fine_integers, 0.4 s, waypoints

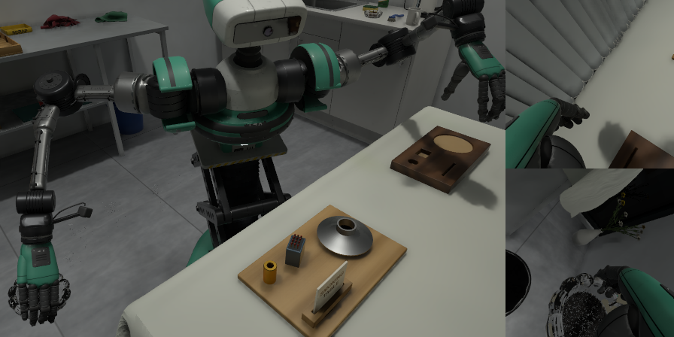R 331 -583 738, -9 -39 -91, 95 22 -19, 96, tips 17 -16 121, 21 115 119, 4 108 125, -13 110 120, -28 103 103. L 417 416 1100, -1 0 -100, -100 0 1, 96, tips 15 12 123, 21 -106 124, 4 -106 125, -13 -107 122, -28 -104 102. Base. Camera 980 -303 1448, -78 28 -57, 33 94 1
33101,-58346,73766,17705,23219,-5620,9600,1679,-1641,12076,2099,11528,11860,425,10818,12462,-1266,10992,12038,-2844,10342,10282,41684,41552,109957,22197,-22212,-96,9600,1510,1201,12308,2107,-10566,12423,401,-10620,12530,-1251,-10691,12154,-2811,-10438,10221,0,0,0

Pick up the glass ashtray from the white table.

32176,-60425,66126,15515,22297,-8782,9600,977,58,12375,1958,9981,12391,441,9887,12569,-1084,9919,12328,-2835,10400,10265,41693,41616,109912,22192,-22209,-97,9600,1510,1201,12308,2107,-10566,12423,401,-10620,12530,-1251,-10691,12154,-2811,-10438,10221,13,4,0
